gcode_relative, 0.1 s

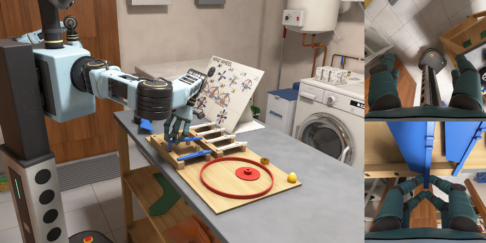R 244 -383 87, -42 14 -90, -37 -93 3, 5, tips 19 -8 130, 19 13 131, -19 5 130, -19 -4 130. L 349 401 216, 0 0 -100, 57 -82 0, 112, tips 19 66 131, 19 -66 131, -19 -66 131, -19 66 131. Base. Camera -475 -1073 553, 69 62 -37, 67 -75 0

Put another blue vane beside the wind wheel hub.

T1 G91 G1 X11.8 Y10.5 Z10.5 A0.4 B-0.4 C-1.0 S0.0
